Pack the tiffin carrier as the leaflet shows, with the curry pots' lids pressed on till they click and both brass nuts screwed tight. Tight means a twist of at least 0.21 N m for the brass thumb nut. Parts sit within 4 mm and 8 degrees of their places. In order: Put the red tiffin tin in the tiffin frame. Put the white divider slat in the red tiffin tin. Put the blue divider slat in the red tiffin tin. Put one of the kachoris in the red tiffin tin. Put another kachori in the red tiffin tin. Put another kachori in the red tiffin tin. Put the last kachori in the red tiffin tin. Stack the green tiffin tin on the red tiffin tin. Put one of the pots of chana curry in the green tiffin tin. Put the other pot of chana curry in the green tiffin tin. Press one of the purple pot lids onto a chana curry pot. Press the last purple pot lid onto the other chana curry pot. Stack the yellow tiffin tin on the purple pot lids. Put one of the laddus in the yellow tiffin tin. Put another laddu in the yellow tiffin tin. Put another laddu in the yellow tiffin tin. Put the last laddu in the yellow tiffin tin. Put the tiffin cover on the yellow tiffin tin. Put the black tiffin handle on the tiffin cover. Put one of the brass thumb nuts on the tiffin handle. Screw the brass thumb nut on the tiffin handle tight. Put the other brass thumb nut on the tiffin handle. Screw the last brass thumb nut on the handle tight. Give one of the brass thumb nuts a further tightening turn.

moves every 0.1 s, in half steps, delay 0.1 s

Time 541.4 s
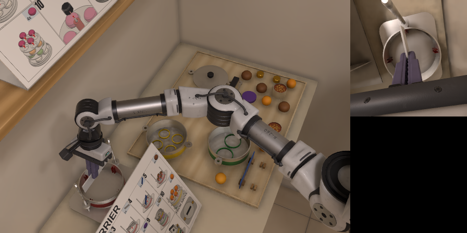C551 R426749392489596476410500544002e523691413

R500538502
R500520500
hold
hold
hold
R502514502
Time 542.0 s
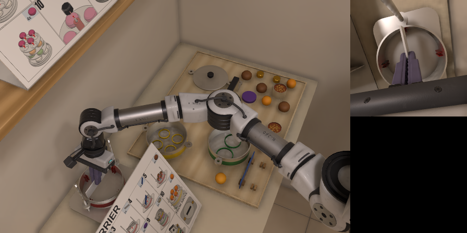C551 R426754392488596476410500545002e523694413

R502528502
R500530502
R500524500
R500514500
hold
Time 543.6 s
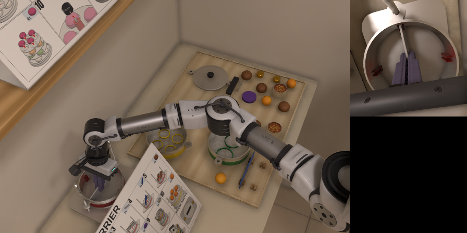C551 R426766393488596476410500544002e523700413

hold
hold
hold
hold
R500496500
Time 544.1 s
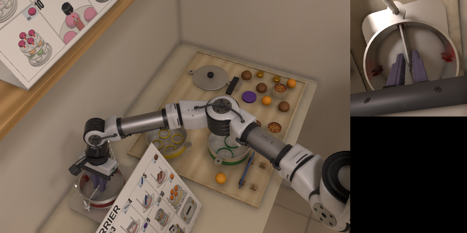C551 R426766393488596475410501545014e523700413

R500482500
R502462502
R504432502
R510408505502500500500
R531398514
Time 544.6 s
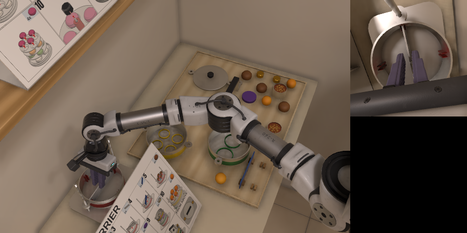C551 R426755393488596476410500545014e525693414

R556404528504500498500
R583430542504500496500e575444546
R602460552506500496500e592458553
R612488557506500496500
R614506557506500494500
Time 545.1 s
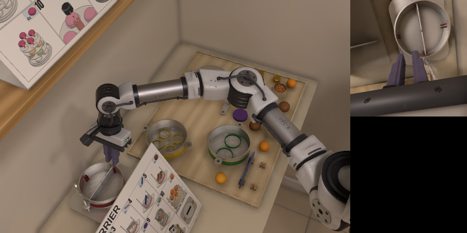C551 R446736403489598481411499545014e546681426

R619514551506500494500
R621514545506500494500
R624514535506500494500
R624514525506500494500
R627514514506500494500
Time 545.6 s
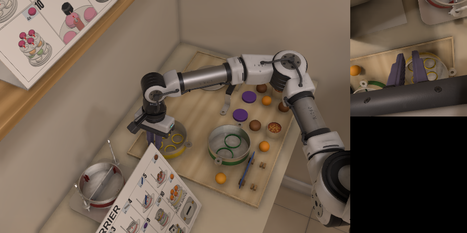C551 R479739415493599487411500545014e576678434

R628514504506500494500
R627514491508500495500
R626514481508500495500
R626514473506500494500
R625514469506500496500
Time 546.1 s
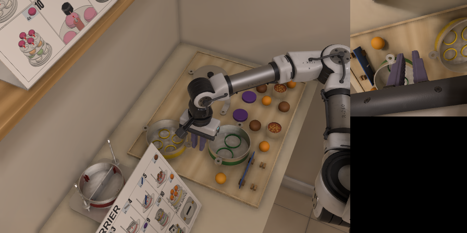C551 R513743413497600495411500545014e607674430

R623514467506500496500
R619516469504500494500
R592530475504500496500
R561544483
R531544490500500498500
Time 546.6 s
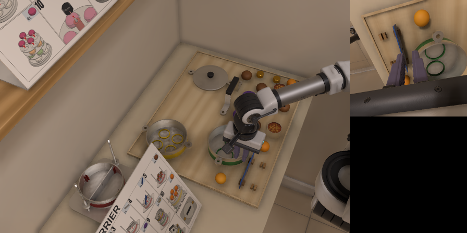C551 R541749406499600500411499545014e631674419

R510534497
R502520500
hold
hold
hold
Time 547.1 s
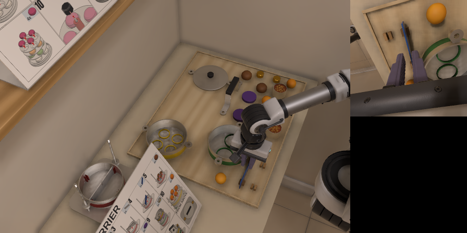C551 R544755405500600500411500545014e632676419

R498520498
R498540498500498500500
R498548498
R500544498
R500534500
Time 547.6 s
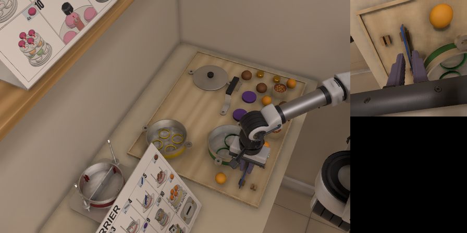C551 R544764405500600500410500545014e630681422

R500522500
R500510500
hold
R500500500
hold
R500500500500500500486
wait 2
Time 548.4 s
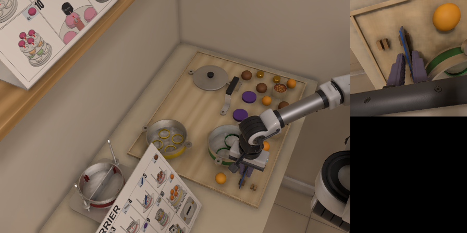C551 R544767405500600500410500544014e629683422

hold
hold
hold
R500482500
R498458500
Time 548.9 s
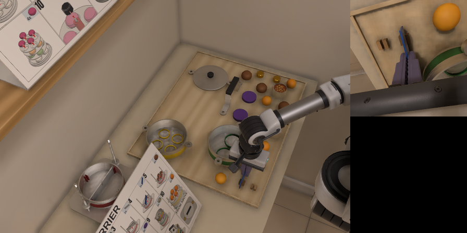C551 R544766405500600500410500545002e629682422

R492428501500496498500
R480404504500492498500
R451400508500482500500
R421408514500470500500
R396430520500460500500
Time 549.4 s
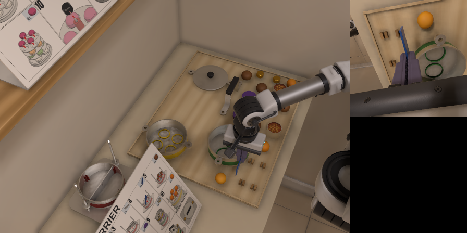C551 R534742407501600501405500532002e622670423

R380450523500454500500
R374460523500450500500
R372464522500450500500
R372466522500450502500
R372466520500450502500
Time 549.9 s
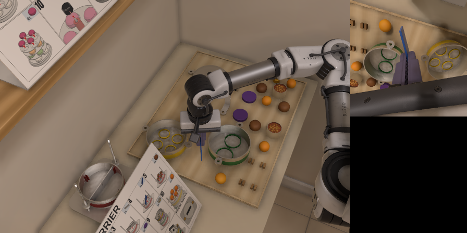C551 R500731413501600500401501487002e589670432

R373466515502450500500
R373466509502450500500
R372464500502450502500
R372464492500450502500
R375466477500450502500
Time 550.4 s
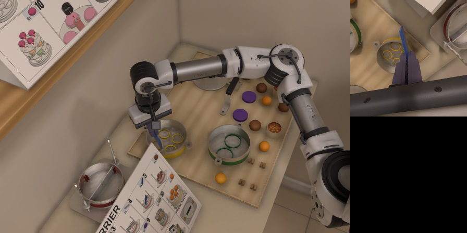C551 R466721414501600500417501444002e555671427

R381470461502450502500
R386478443502452502500
R395494430502456500500
R413538433502464500500
R434582447502472502500
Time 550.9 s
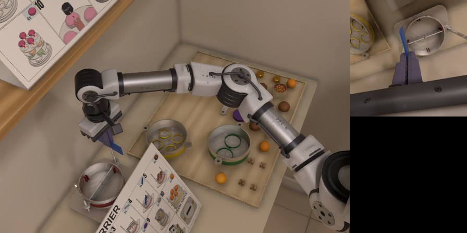C551 R437719399501600501447501415002e526674411

R460614471500482502500
R481626487500492502500
R494616498
R500594500
R500566502500500500500
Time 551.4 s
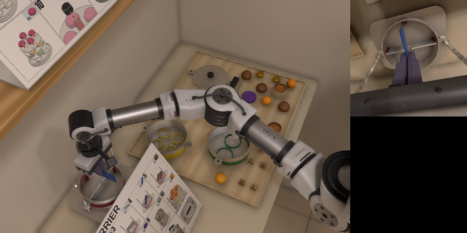C551 R432748394500600501455501411002e521688410

R500542500
R500522500
hold
hold
hold
Re500484498
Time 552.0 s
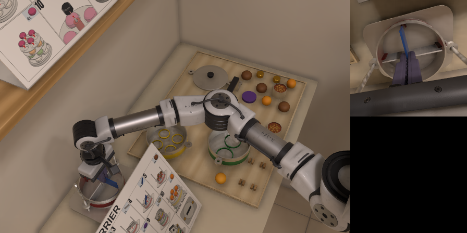C551 R431754394500600501455501411002e521691410

Re498464494
Re501456492
Re497454488
Re495452484
R500498500
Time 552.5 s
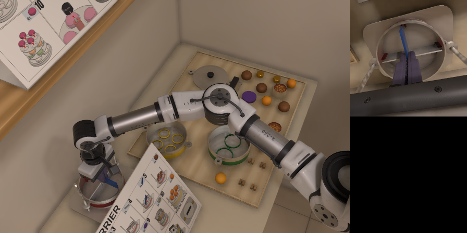C551 R432754394501600501455501411002e520680408

Re498484494
hold
hold
hold
R498514500500498500500
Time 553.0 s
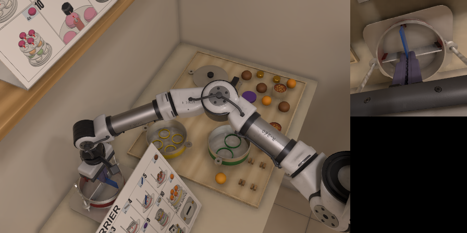C551 R432753394501600501455501411002e520678407

R498526500
R500532498500498500500
R500528500
R500524500
R500520500
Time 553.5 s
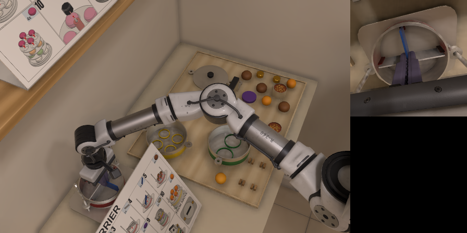C551 R431760394501600500456501410002e519682407

R500512500
hold
hold
R500506500
R500514502
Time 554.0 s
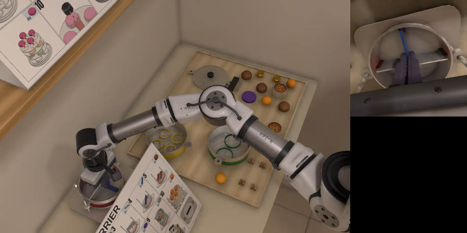C551 R431763394501600501456501410002e519683407

R500516502
R500514500
hold
hold
hold
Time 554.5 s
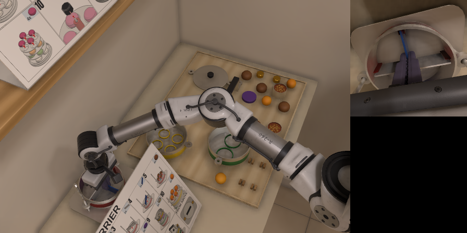C551 R431765394501600501456501410002e518685407

R500500500500500500540
R500500500500500500540
R500500500500500500540
R500500500500500500540
R500500500500500500536
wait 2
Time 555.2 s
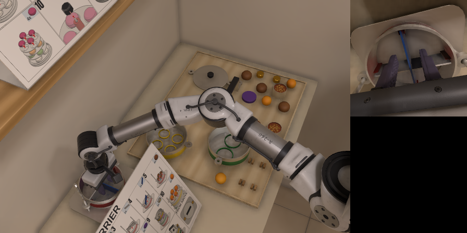C551 R431765394501600501456501410046e518685407

hold
R500496500
R500480500
R500456500
R506424502
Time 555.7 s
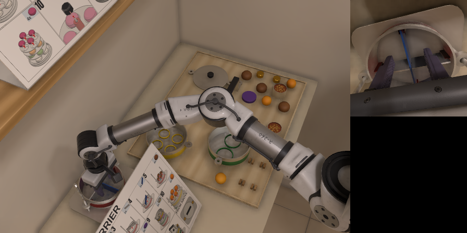C551 R431762394500600501456501410054e519682407

R518400507500502500500
R541394519500504500500
R568408533500506500500
R595440545498508500500e594460559
R611470550498510500500e611498574
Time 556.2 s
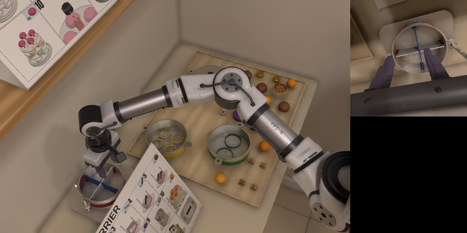C551 R442738400500600501453501412054e535667416

R618492555498512500500e617506569
R620502557498510500500
R620508555498510498500e621510547
R620510555498512498500e621522541
R620510557498512500500
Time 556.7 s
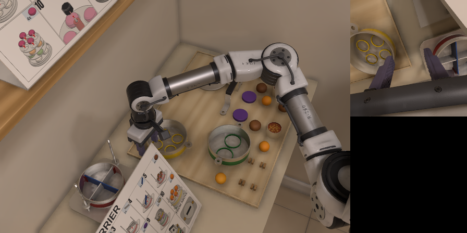C551 R474737414499600500445499417054e567670430

R620508557498510500500
R620508555498510500500
R618510555498510500500
R618510555498510500500
R620508555498512500500
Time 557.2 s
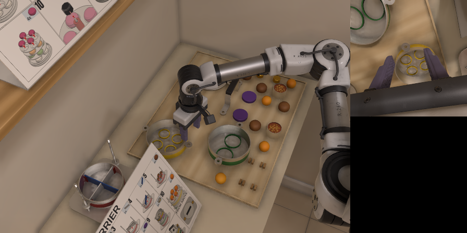C551 R506739429498600499437498423054e601670430

R620506555498512500500
R618508555498510500500
R618508555498510500500
R618510555498510500500e590504453
R616516555500510500500
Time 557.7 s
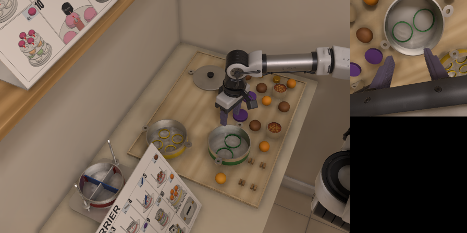C551 R539741444497600497429496429054e630673419

R607528550500510500500
R576552536500508500500
R543570521
R517562509500502498500
R504542502
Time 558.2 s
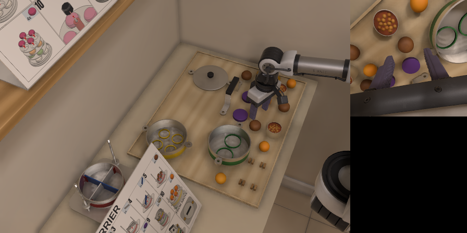C551 R559753453496600497425495434054e641680413

R500520500
hold
hold
R498520500
R496538500
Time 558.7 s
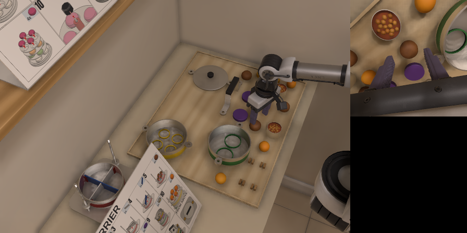C551 R560757454497600497425496434054e641682414

R498546500
R500544500
R500536500
R500522500
R500510500
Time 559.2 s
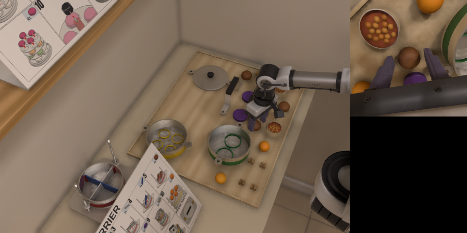C551 R559768454497600497425496434054e640688416

hold
hold
hold
R500500500500500500484
hold
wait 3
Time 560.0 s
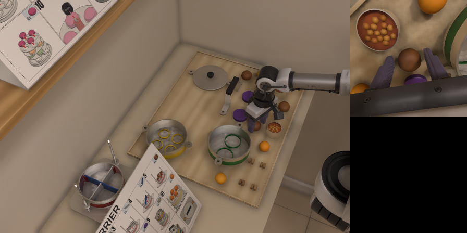C551 R559769454497600497425496434043e640688416

hold
hold
R500500500500500500495
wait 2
R500480500
R496458500
R478432498500502500500
R456420497500504500500
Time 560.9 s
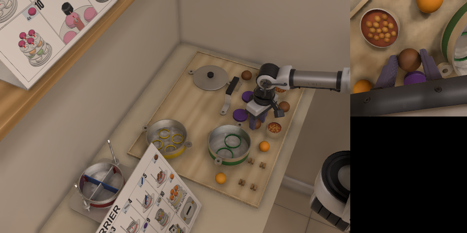C551 R558763453497600497425496435041e639683415

R418438496500506500500
R386468495500508500500
R368486496500508500500
R366492494500510500500
R368494492500510502500
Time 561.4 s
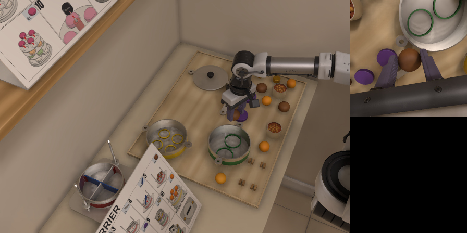C551 R531751453497600497420496440041e616679428

R368496490500510502500
R369496484500510500500
R370494474502510500500
R374494463502510502500
R377494453502510502500
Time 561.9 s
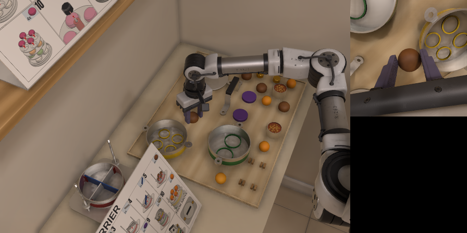C551 R496750448497600498415496448041e584680434

R382494443500510502500
R389494431500510500500
R396494420500510500500
R402494412502510502500
R411494405502510502500
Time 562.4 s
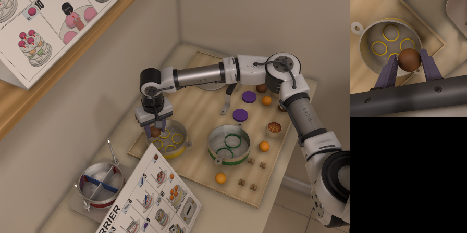C551 R466748429497600498410496456041e556680430

R417494400500510500500
R420494394500510500500
R422494394500510502500
R424494394500510502500
R426498396500508500500
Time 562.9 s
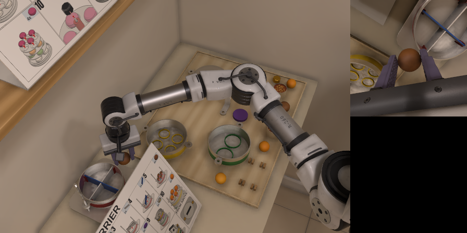C551 R443746402496600499406496465041e532680418

R438514415500506500500
R456528441500506502500
R478534470
R495532492
R500520500
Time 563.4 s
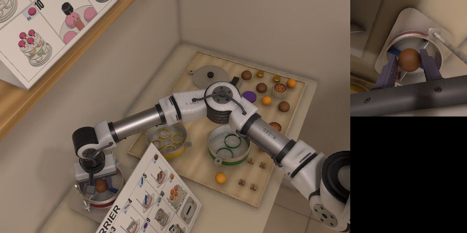C551 R431752385496600499405496470041e521684410

hold
R500500500
hold
Re500492498
Re499472492
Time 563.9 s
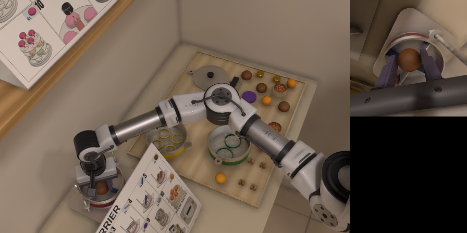C551 R431754385495600499405495470041e521684410

Re495452484
Re494442477
R500498500e494446475
Re492452473
Re492456471
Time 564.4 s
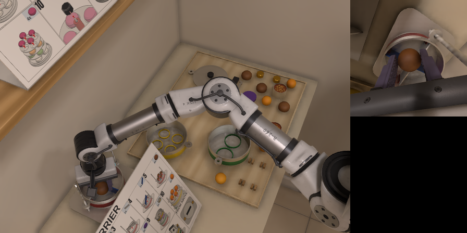C551 R431754385496600499405496469041e520671404

Re496470480
hold
R500500500
hold
hold
R500514500
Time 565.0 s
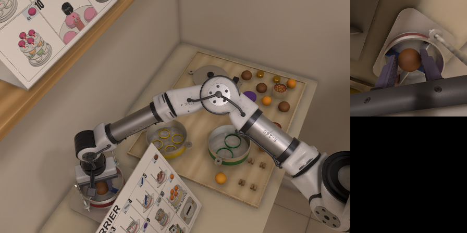C551 R431754385496600499405495470041e519667402

R500528500498500500500e499530514
R500534500e497534514
R500534502e495526508
R500534502
R500532500
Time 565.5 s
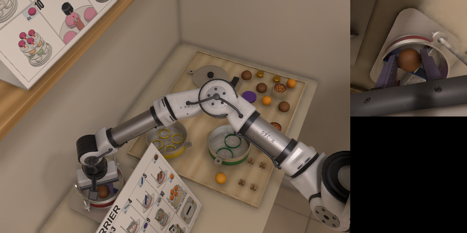C551 R431761385496600498405495470041e518674404

R500528500
R500520500
hold
hold
R500500500
